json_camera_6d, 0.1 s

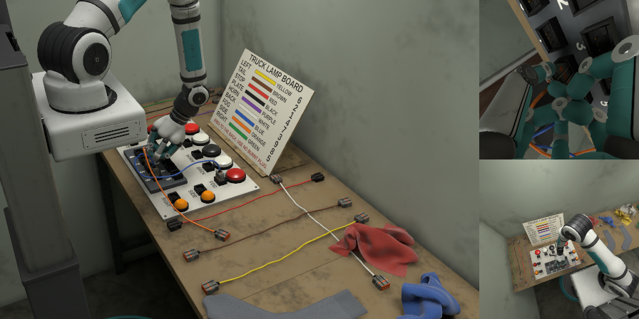R -272 -6 1534, -56 77 31, 51 62 -59, 14, tips 0 -21 151, 25 -8 108, -4 -5 134, -7 17 144, 20 7 93. Base. Camera 894, 1 -84 -54
{"arm": {"position": [-0.272, -0.006, 1.534], "rotation": [0.646, 0.176, 0.743, 0.514, 0.619, -0.593], "gripper": 0.014, "thumb": [0.000, -0.021, 0.151], "index": [0.025, -0.008, 0.108], "middle": [-0.004, -0.005, 0.134], "ring": [-0.007, 0.017, 0.144], "little": [0.020, 0.007, 0.093]}, "base": [0.000, 0.000, 0.000]}

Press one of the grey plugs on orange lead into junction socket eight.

{"arm": {"position": [-0.272, -0.001, 1.537], "rotation": [0.648, 0.168, 0.743, 0.514, 0.623, -0.590], "gripper": 0.000, "thumb": [0.000, 0.000, 0.141], "index": [0.026, -0.008, 0.109], "middle": [-0.004, -0.005, 0.134], "ring": [-0.002, -0.003, 0.132], "little": [0.019, 0.007, 0.094]}, "base": [0.000, 0.000, 0.000]}
